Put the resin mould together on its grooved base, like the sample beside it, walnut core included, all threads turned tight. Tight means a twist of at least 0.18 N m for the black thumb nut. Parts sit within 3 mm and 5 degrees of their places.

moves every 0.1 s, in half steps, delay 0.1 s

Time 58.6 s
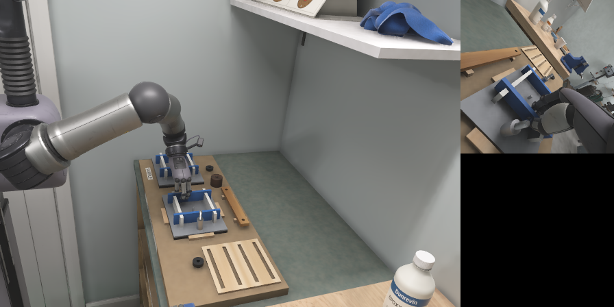C526 R479651479502600499531499405004t513531604i520548605m505548605r492536547e461567441

Rt500499500i500501500m500501500
Rt500498500i500502500m500502500
Rt500497500i500504500m500503500
Rt500496500i500504500m500504500
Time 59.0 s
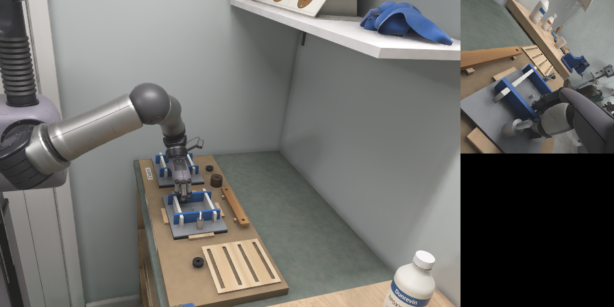C526 R479652479502600499531499405008t513529604i520550605m505550605r492536547e461567441

Rt500493500i500507500m500507500r500499504
hold
Rr500500505
Ri500501500r500499505
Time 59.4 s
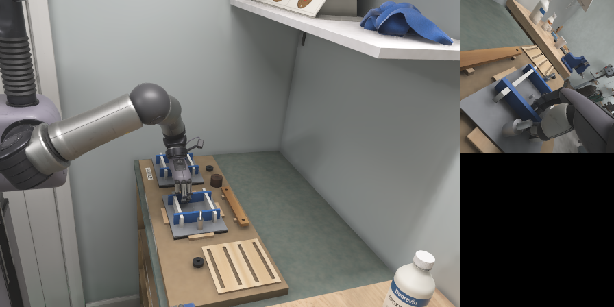C526 R479652479502600499531499405021t512523604i520556605m505556605r492535551e461567441

Rr500499504
Rr500499503
R498494500
R498474500
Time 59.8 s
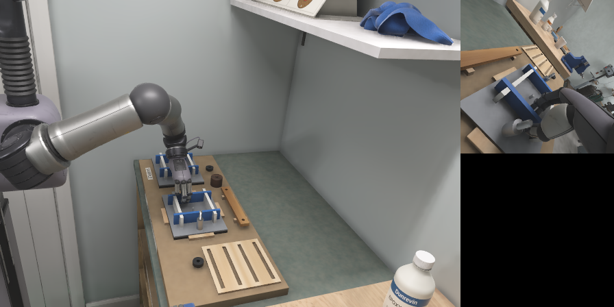C526 R479652479502600499531499405022t512522604i520557605m505557605r492534555e461567441

R498450502500498500500
R507428513500492500500
R517420529500486500500t500496500i500504500m500504500
R533436553498474500500t500487500i500513500m500513500
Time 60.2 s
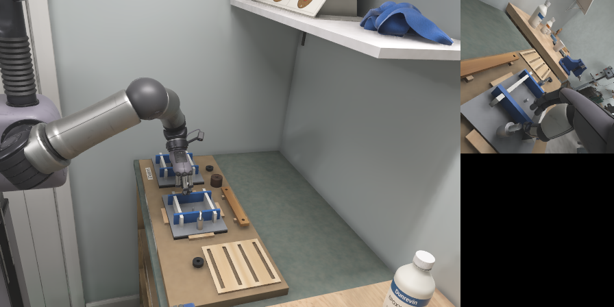C526 R481642481502600500535499406023t512521604i520557605m505558605r492534555e460563439

R547458572498464500500t500486500i500514500m500514500
R556480585498456502500
R560492589500454502500
R563496593502454502500
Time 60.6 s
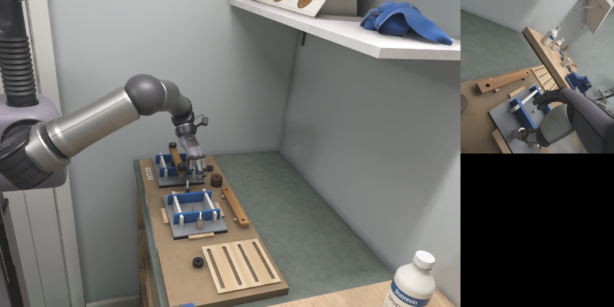C526 R489637494501600499555499416050t512508605i520571605m505571605r492534555e458565446

R561500593502454500500
R556508587500454500500
R549520576500456500500
R537538557500468500500
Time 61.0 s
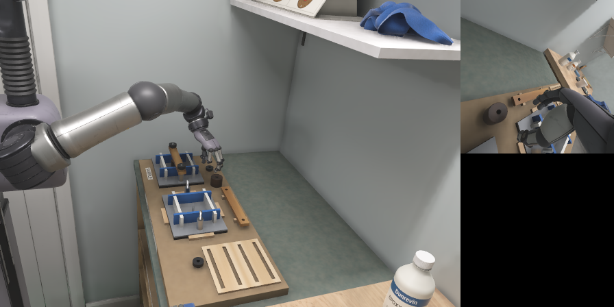C526 R499638508500600499574499433051t512508604i520571605m505571605r492534555e457573455

R526550538502480500500
R514548521
R505538510
R500522504
